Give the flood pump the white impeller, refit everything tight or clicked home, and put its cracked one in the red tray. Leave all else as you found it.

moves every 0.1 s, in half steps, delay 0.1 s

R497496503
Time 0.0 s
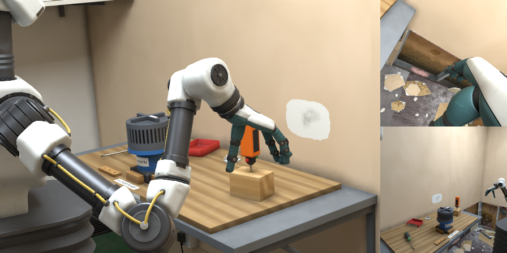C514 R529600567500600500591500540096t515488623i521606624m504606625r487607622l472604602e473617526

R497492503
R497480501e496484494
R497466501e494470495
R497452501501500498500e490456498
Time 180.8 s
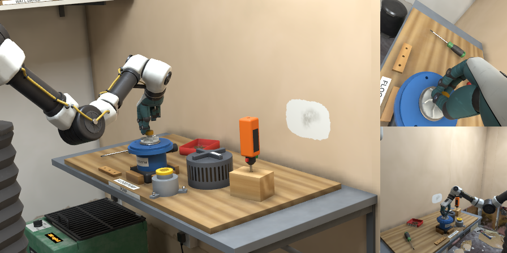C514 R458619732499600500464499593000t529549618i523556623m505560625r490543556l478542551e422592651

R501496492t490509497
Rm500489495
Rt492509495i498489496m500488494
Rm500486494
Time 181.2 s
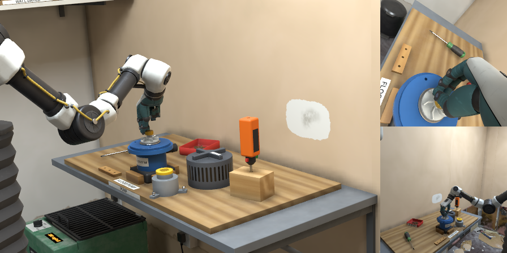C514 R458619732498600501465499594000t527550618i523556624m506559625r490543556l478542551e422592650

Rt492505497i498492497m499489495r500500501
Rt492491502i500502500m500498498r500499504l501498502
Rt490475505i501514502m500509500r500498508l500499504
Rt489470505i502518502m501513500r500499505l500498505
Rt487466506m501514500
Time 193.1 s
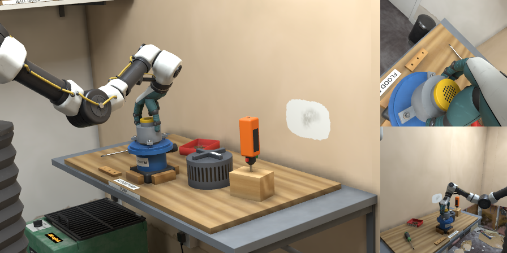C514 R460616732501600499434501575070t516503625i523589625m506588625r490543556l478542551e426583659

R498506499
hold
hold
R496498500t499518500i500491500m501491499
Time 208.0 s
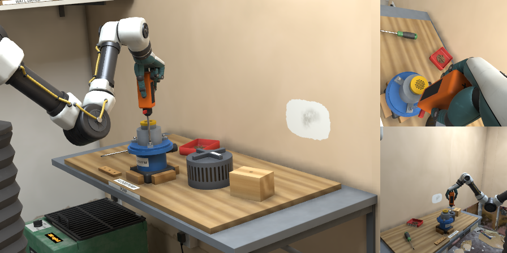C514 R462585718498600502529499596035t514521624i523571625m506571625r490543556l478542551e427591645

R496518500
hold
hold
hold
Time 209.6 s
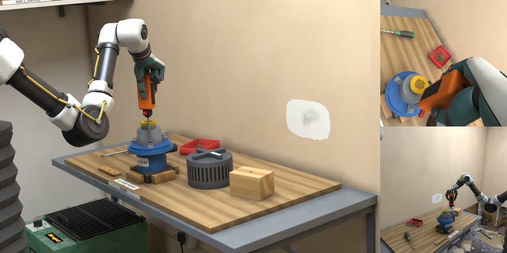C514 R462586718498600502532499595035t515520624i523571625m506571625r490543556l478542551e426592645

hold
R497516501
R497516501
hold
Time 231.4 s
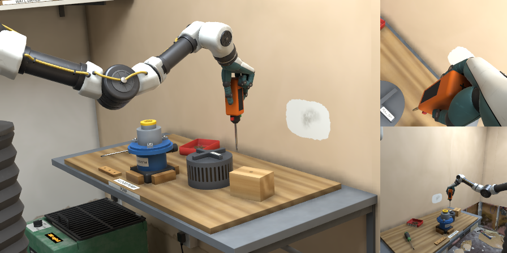C514 R528591697497600505563498578035t511520624i523570625m507571626r490543556l478542551e449566638

R531510389497518501500
R525506406499516502500
R517504429499512502500
R507498461500508500500
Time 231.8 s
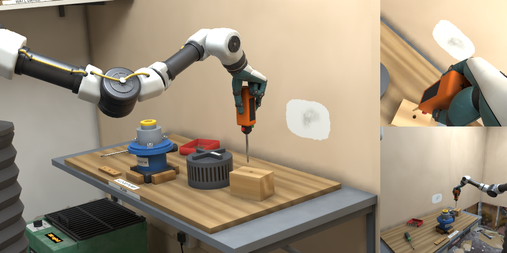C514 R535594677496600505572499570035t511520624i523570625m507571626r490543556l478542551e452566619

hold
hold
hold
R496496498
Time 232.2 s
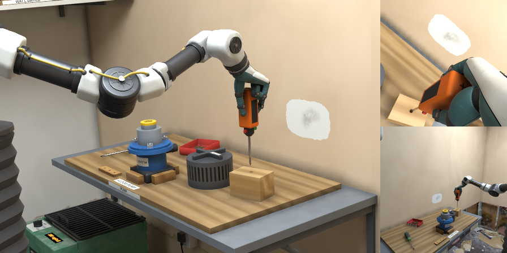C514 R535594674496600505573499568035t511520624i523570625m507571626r490543556l478542551e452565615

R497498497
R497504497501500498500t505542483
R496510498
R495516498501500498500
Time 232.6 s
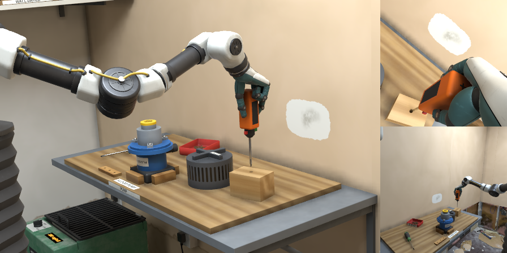C514 R536596674497600505573499568035t511520624i523569625m507571626r490543556l478542551e452566615

R495520498
R496520498
R496530498
R496544500
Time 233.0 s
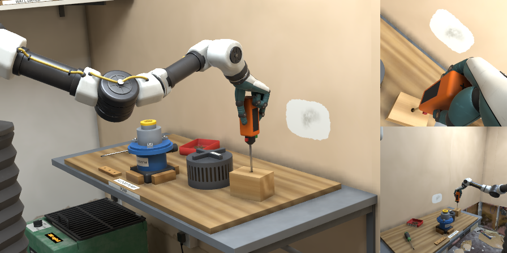C514 R536602674497600505573498568035t510520624i523569625m507571626r490543556l478542551e451568614

R494556499
R496554498
R496542498
R496524498
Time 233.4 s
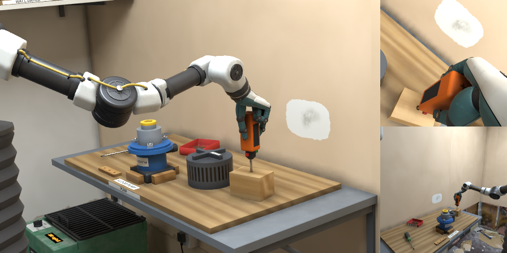C514 R536612674497600505573499568035t510520624i523569625m507571626r490543556l478542551e450571615

R496508498
hold
hold
R496496498t505533490i499485495m499483493
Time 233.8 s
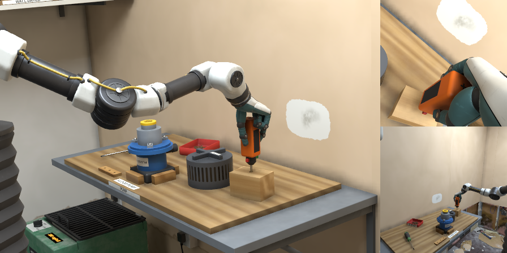C514 R536615674497600505573498568036t511520624i523570625m507571626r490543556l478542551e449572616

Rt501512498i500495499m500494498
Rt500499500i500501500m500501500
R496492500t500497500i499503500m500503500
R494474499t500496499i499505500m500505500
R496448500t502490500i500512500m500511500r500498503l501498504
R496426498t503493500i501509500m499508500r500499503l500499503
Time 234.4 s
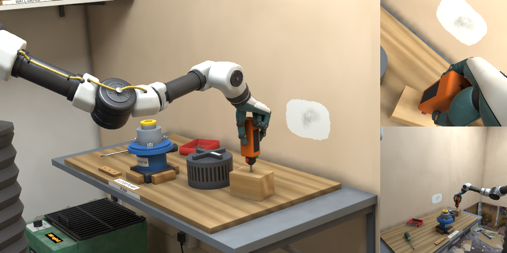C514 R536612674498600505573498568044t511516624i523574625m507576626r490543556l478542551e450571615

R496412500500498500500t503497501r500498507l501498506
R489406504500492500500m500500499l500499503
R485400513500484500500t502501500r500500504l500500503
R476414524498476499500t501501500r500500502l500500502
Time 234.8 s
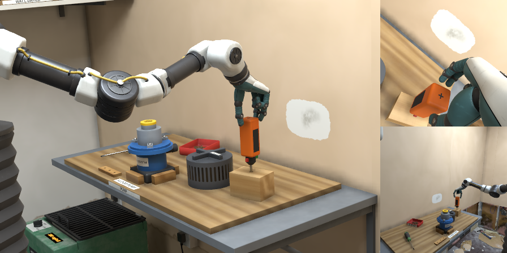C514 R535598674498600505572498570056t514510624i524582625m506582626r490541563l478540556e452567614

R468436536498472499500m500501500r500500502
R457484546498470499500
R450526556499470497500t500499500i500501500l501500501
R445558563499470497500l501500501
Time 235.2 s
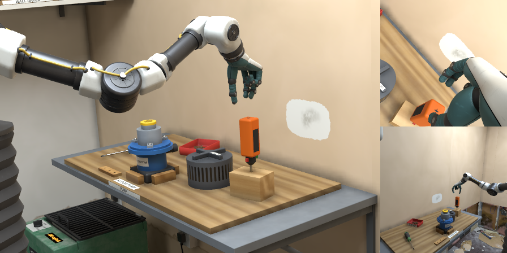C514 R530586681498600504558499581056t515511624i524582625m507582625r490541565l478539558e453563619

R443566567499470497500m500501500
R442568566498470499500
R439570567496468498500i500501500
R442570566497470497500
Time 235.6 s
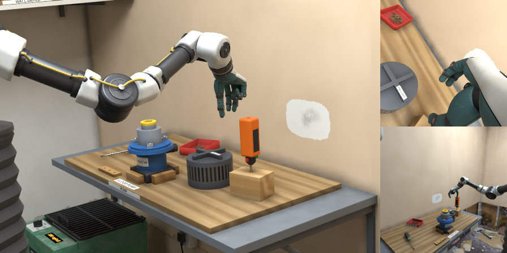C514 R519599694498600502540499592057t514511624i524583625m507583625r490541566l479539559e449571626

R444566565499470497500
R451556555501476498500
R462540540501480498500
R477522521
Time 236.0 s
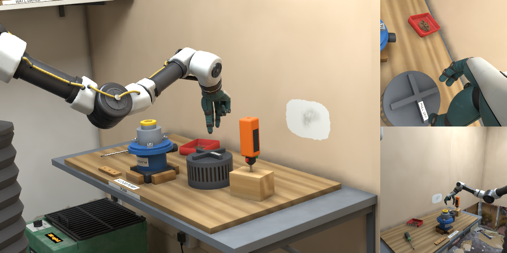C514 R509613707500600500520500598058t514511624i524583625m507583625r490541566l479539559e443578636

R490504507500496500500
R496496498
hold
R496496498
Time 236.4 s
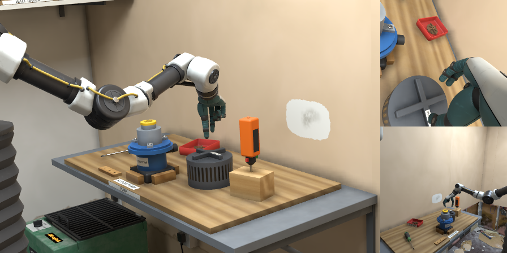C514 R506617710500600500515500599058t514511624i524583625m507583625r490541566l479539559e441579638

R496508498
R496532498
R496550498t501503500i500499500m500499500
R496554500500502500500t501508500i500496500m500496500r500500499l500500499
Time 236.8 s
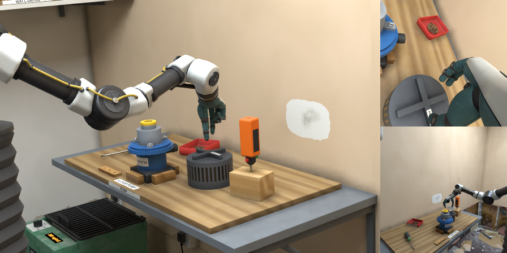C514 R506619710500600500516500599058t514511624i524583625m507583625r490541566l479539559e441579638

R496546498t501503500i500499500m500499500r500499500l500500501
R495534498t500509499i500495499m500495499r500500499l500500499
R496522498t500499500i500498500m500498500r500500501l500500501
R496514498
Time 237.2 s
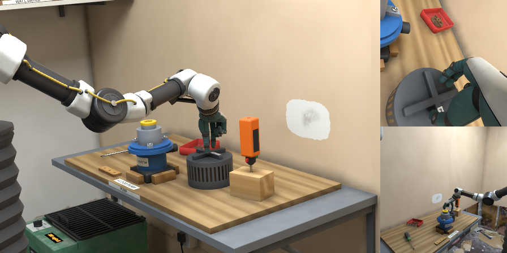C514 R506630710500600500516500599046t515518624i524579625m507579625r490540565l478539559e439581640

R498508499t500503501i500495501m500496501
Rt500504500i500495500
Ri500495500m500495500
Rt500505500i500494500m500495500
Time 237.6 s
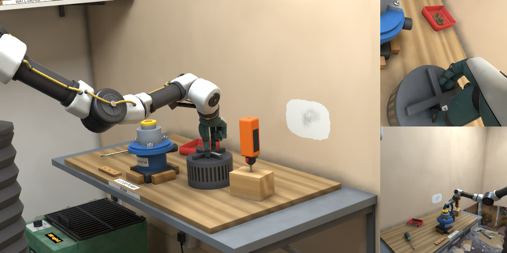C514 R506632710500600500516500599042t515519625i524575626m507576625r490540566l478539560e439581640

Rm500495500
R496496498t500504500i500494500m500495500
Rt500505500i500499500m500495500
Rt500506500m500499500
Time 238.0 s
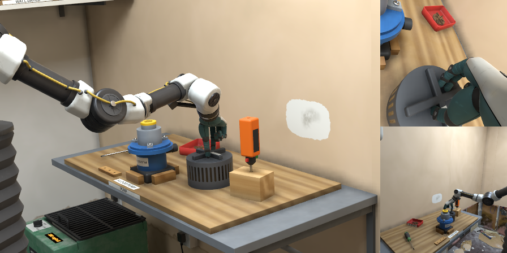C514 R506632710500600500516500599033t515522625i524570626m507570626r490540566l478539560e439581640

Rt500506499i500496499m500498499
Rt500513497i499491498m499494498r500500497l501500498
Rt501519494i499487497m499490496
Rt501519494m499489496r500500497l501500497
Rt502520494i499487497m500489496r500500497
R496494498i499488497l501500498
R496486498t502521494m499490497r500500497l501500498
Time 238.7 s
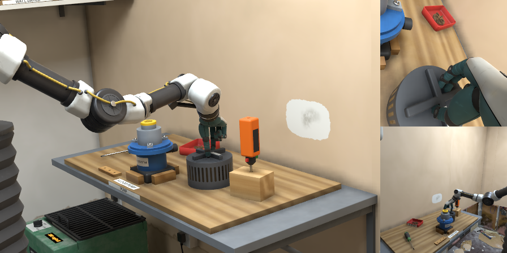C514 R506632710500600500516500599028t515525624i524567626m507568625r490540562l479539556e439581640

R494472499r500500497l500500498
R484448506
R473426512r500501497l500500498
R461406518
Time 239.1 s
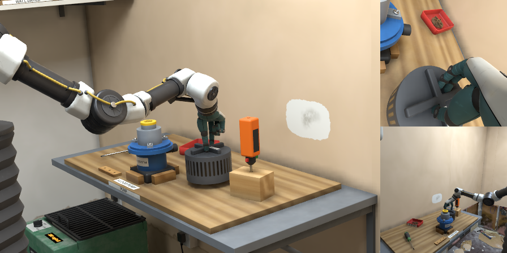C514 R505626710500600500516500599028t515525624i524567626m506568625r490540559l479540554e439582639

R453398521
R451396522r500501498l500501498
R451394522
R452394524
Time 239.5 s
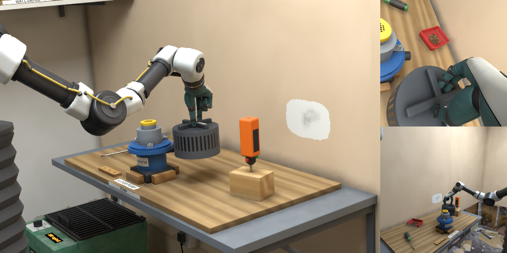C514 R495604715500600500517500599028t515525624i524567626m506568625r490542556l478540551e439582638

R452396524r499502499l500501499
R450396523
R445402523
R434430529498498499500
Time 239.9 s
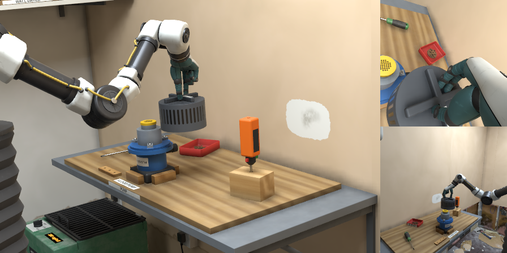C514 R487587719500600500517500599028t515525624i524567626m506568625r490543555l478541551e439579643

R419464538
R407492545
R404506546
R416512541
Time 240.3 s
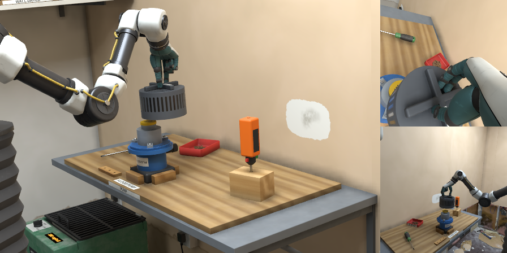C514 R469581729501600500516500599028t515525624i524567626m506568625r490543555l478541551e428583657

R434510529
R462502516
hold
hold
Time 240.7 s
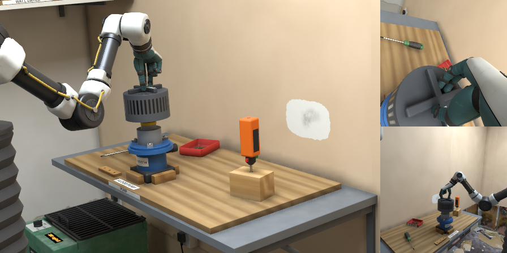C514 R460583733500600500516500599028t515525624i524567626m506568625r490543555l478541551e421585661

hold
R498512499501500503500
R496528498
R496550498
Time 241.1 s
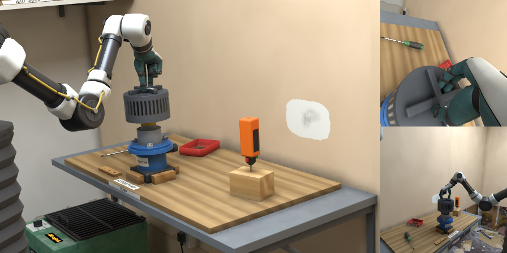C514 R460586733499600500516500599028t515525624i524567626m506568625r490543555l478541551e421587660

R496560498
R496562498502500501500
R496556498
R498542499
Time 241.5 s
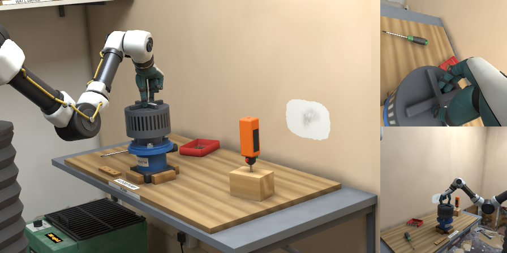C514 R460597733499600500516500599028t515525624i524567626m506568625r490543555l478541551e419591656

R498530499
R496518500
R496512500
hold
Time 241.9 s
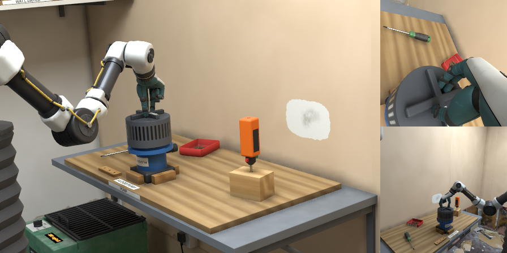C514 R460604733498600501516500599028t515525624i524567626m506568625r490543555l478541551e417594653

R498498499
Rt503521494
hold
hold
hold
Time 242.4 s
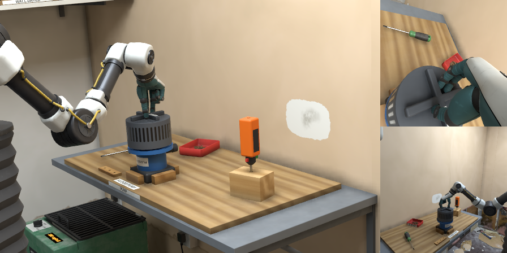C514 R460605733499600501516500599028t515525624i524567626m506568625r490543555l478541551e417594653

R496500498
R496508498
R496518498
R496520498
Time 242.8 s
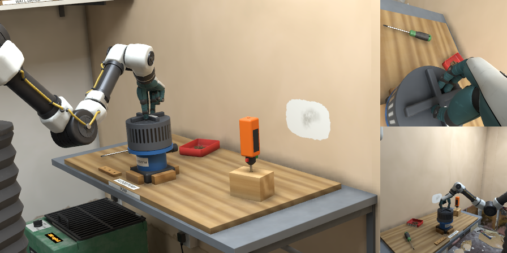C514 R460606733499600501516499599028t516525624i524567625m506568625r490543555l478541551e417595653

R496526498
R498530499
R498532499
R496534500
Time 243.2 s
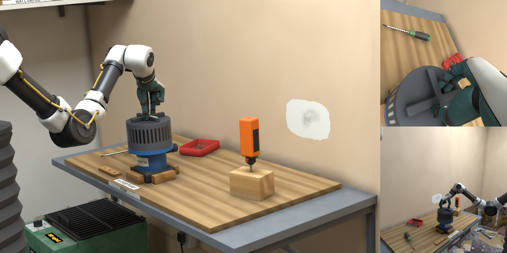C514 R460606733499600501516499599028t515525624i524567626m506568625r490543555l478541551e417595653

R496536500
hold
R496538500
hold
hold
R496540498
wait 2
R499502502t501511498i499494499m500495499
R496502500t500499500i500499500m500499500
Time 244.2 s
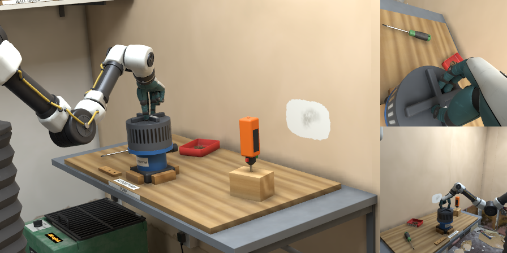C514 R460606733499600501516499599028t515525624i524567625m506568625r490543555l478541551e417594653

R496494500t500498500i500502500m500502500
R495482498t500501500i500501500m500501500
R495464498t500499500i500503500m500503500
R494446495501500498500t500501500i500501500m500501500
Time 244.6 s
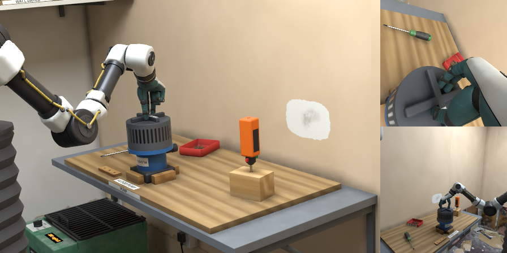C514 R460605733498600500516500599032t515522624i523568626m507569625r490543555l478541551e417594653

R488436479t500491500i500513500m500512500r500498504l500499503
R479432460t500496500i500507500m500506500
R472428441t500490500i500511500m500511500r500498507l501498506
R468430430t500496500i500503500m500503500r500500504l501499503
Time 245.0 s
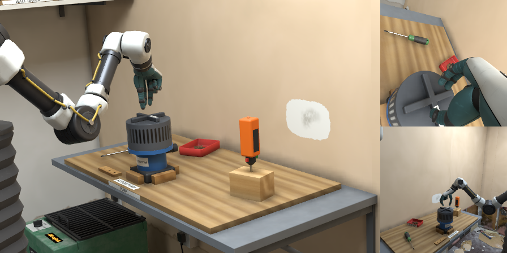C514 R458592728499600501516499599046t515517624i523578626m507577625r490541559l478540553e420593651

R468440435t500493500i500506500m500506500r500500504
R474454451l500500502
R484474473t500497500r500500502l500500503
Rr500500502l500500502
